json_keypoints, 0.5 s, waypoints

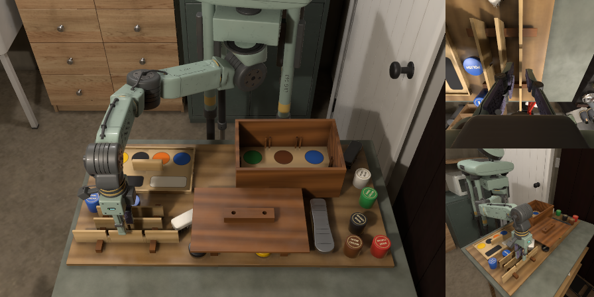R 816 -235 92, 0 0 -100, 99 14 0, 22. Base. Camera 1466 131 1097, -68 -11 -72, -15 99 -1
{"arm": {"points": [816.2, -235.1, 212.1, 794.9, -237.9, 92.1, 837.0, -232.1, 92.0]}, "base": [0.0, 0.0, 0.000]}

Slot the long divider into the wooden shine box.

{"arm": {"points": [817.5, -233.5, 174.9, 807.2, -234.9, 54.9, 827.5, -232.0, 54.9]}, "base": [-0.2, -0.3, 0.000]}
